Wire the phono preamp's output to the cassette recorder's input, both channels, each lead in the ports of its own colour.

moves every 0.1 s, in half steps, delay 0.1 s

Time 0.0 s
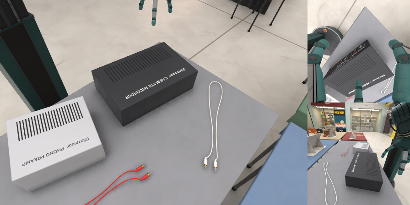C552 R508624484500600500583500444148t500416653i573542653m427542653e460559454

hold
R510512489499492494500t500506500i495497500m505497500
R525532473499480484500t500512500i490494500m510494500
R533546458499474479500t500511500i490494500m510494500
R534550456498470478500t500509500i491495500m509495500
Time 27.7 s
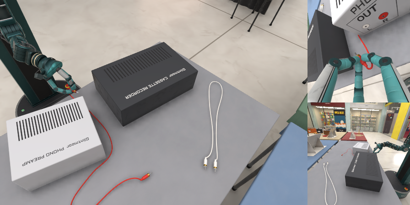C552 R418670400565570470437572529005t500495649i514508652m490506651e331653475

R465520480491510476500
R459524476491518473500
R461520476492524477500
R470512479495530486500
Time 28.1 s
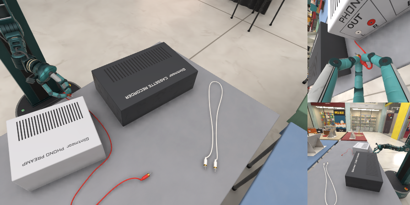C552 R412674396572557461451582530005t500495649i514508652m490506651e328654479

R477508481497534494500
R485502487500534503500
R489498491503534506500
R490494493504534507500
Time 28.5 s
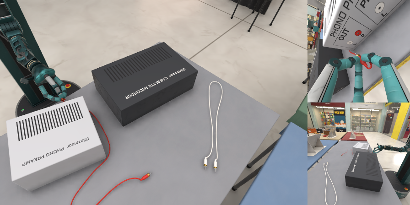C552 R407675392562555444462584539005t500495649i514508652m490506651e325654483

R493492493504534510500
R495490491505534512500
R496492493507532510500
R501506486510524507500
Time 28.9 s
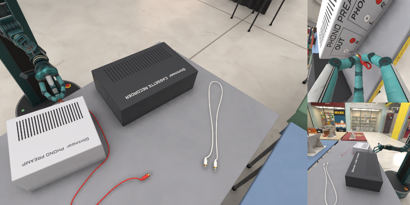C552 R405674390543561433467579551005t500495649i514508652m490506651e326654482

R507516478511516506500
R506514483
R503506494501504501500
hold
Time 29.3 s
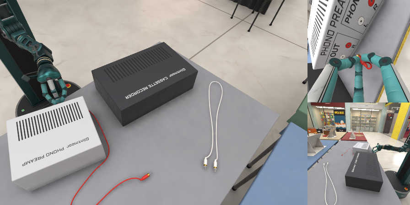C552 R406676386534566433470575559005t500495649i514508652m490506651e330654478

R500498500500500500500
hold
hold
R508500485503498500500
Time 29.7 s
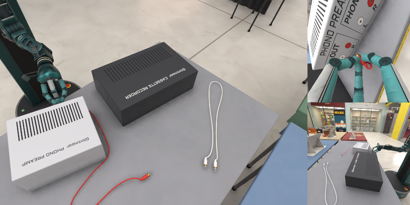C552 R406676386533566433470575559005t500495649i514508652m490506651e331654478

R517500471503496500500
R520498463504496502500
R519500464504496502500
R512498478
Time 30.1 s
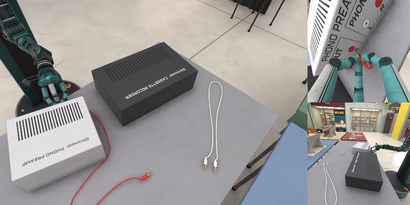C552 R409676381534568435468573560005t500495649i514508652m490506651e334653474

hold
R500500500
hold
R500500500
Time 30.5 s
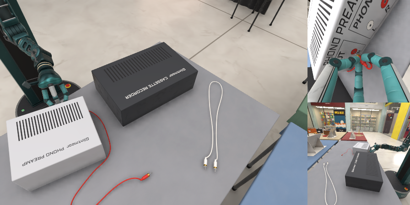C552 R410676379535568436468573560005t500495649i514508652m490506651e336652472

hold
hold
R500498497
R502498496
R502498493
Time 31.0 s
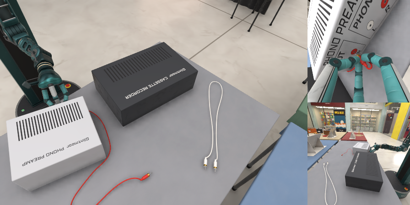C552 R410676379535568436468573560005t500495649i514508652m490506651e337652472

R503500492
R505500493
hold
hold
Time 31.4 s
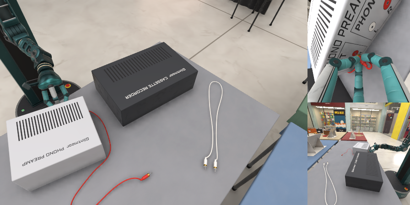C552 R411676377535568436468573560005t500495649i514508652m490506651e338652471

R500500500
hold
Rt500504498i487493493m511494493
Rt500512493i478487486m521488485
R499498499t500519487i469482476m530483475
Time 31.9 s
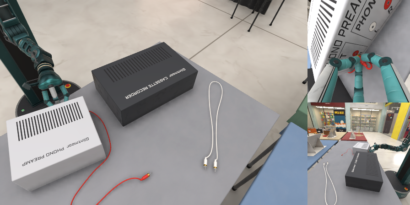C552 R411676377535568436468573560004t500496649i513508651m490506651e338652471

hold
Rt500514490i473484479m529483476
R500500497t500510493i476486482m527484479
R502498493t500513490i472484478m531482473
